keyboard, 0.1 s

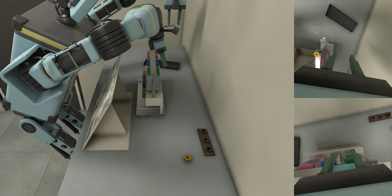R 78 440 867, 28 96 2, 6 1 -100, 50. L 146 347 1152, 0 100 0, 100 0 0, 41. Base. Camera 690, 0 60 80, 100 0 0

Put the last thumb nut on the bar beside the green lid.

R> d5 f5 s22 e5 j1
